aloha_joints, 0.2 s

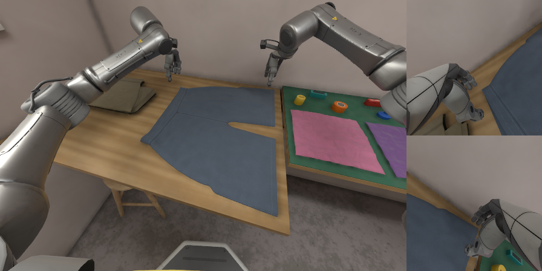R joints 79 52 -56 67 -119 75 -138, 801 -256 888, 0 1 -100, 98 -21 0, 59, tips 12 13 134, 25 88 135, 6 88 135, -11 89 131. L joints 71 42 -46 86 55 -80 38, 799 169 896, -1 0 -100, -98 21 1, 59, tips 12 -13 134, 25 -89 135, 6 -89 135, -11 -89 131. Torso joints 529. Base. Head 3 48. Camera 136 3 1226, 67 3 -74, 5 -100 0
[1.235, 0.729, -0.803, 1.498, 0.964, -1.402, 0.671, 0.57, 0.012, -0.013, 0.134, 0.025, -0.089, 0.135, 0.006, -0.089, 0.135, -0.011, -0.089, 0.131, 1.376, 0.915, -0.971, 1.169, -2.074, 1.312, -2.405, 0.57, 0.012, 0.013, 0.134, 0.025, 0.088, 0.135, 0.006, 0.088, 0.135, -0.011, 0.089, 0.131, 0.529, 0.000, 0.000, 0.000, 0.049, 0.830]

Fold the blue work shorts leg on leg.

[1.247, 0.678, -0.822, 1.423, 0.941, -1.360, 0.652, 0.57, 0.013, -0.013, 0.134, 0.025, -0.089, 0.135, 0.006, -0.088, 0.135, -0.011, -0.089, 0.131, 1.367, 0.911, -0.974, 1.127, -2.079, 1.284, -2.428, 0.57, 0.012, 0.013, 0.134, 0.025, 0.088, 0.135, 0.006, 0.089, 0.135, -0.011, 0.089, 0.131, 0.529, 0.000, 0.000, 0.000, 0.050, 0.830]
